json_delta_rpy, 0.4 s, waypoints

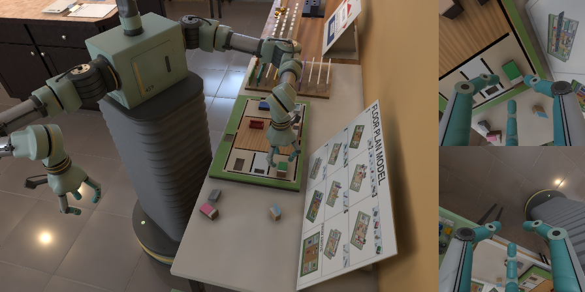R 278 -431 210, 0 1 -100, -51 86 0, 43, tips 0 -30 147, 26 15 147, -26 15 147. L 531 153 97, 4 4 -100, 87 49 6, 53, tips 0 32 146, 28 -16 146, -33 -19 146. Base. Camera 965 -498 928, -54 47 -70, 71 70 -8

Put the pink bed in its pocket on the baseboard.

{"right": {"position": {"x": 0.3, "y": -0.1, "z": -0.2}, "rotation": {"roll": -0.1, "pitch": 0.0, "yaw": 0.0}, "thumb": {"thumb_x": 0.0, "thumb_y": -0.2, "thumb_z": 0.1}, "index": {"index_x": 0.4, "index_y": 0.1, "index_z": 0.1}, "middle": {"middle_x": -0.3, "middle_y": 0.1, "middle_z": 0.1}}, "left": {"position": {"x": 0.6, "y": 0.0, "z": 12.2}, "rotation": {"roll": 0.0, "pitch": 0.2, "yaw": -0.1}, "grip": 0.30, "thumb": {"thumb_x": 0.0, "thumb_y": -2.0, "thumb_z": 0.0}, "index": {"index_x": -2.1, "index_y": 1.6, "index_z": 0.0}, "middle": {"middle_x": 5.8, "middle_y": 3.4, "middle_z": 0.1}}, "base": {"forward": -0.1, "left": 0.2, "turn_left": 0.0}}
